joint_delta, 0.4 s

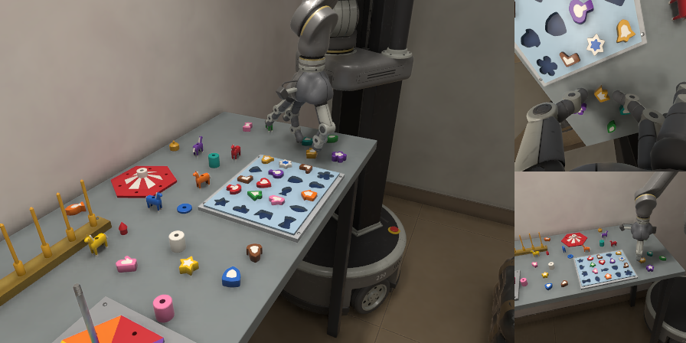R joints -69 23 -27 125 7 41 102, 365 298 859, 1 0 -100, 11 -99 0, 43, tips 0 -34 176, 30 125 157, 0 32 178, -30 123 158. Torso joints 705. Base. Camera 910 1042 1278, -41 -77 -49, -88 48 -2

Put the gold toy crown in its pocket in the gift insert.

R494495508526511481504501t500500500i500500500m500500500r500501499 B500500500
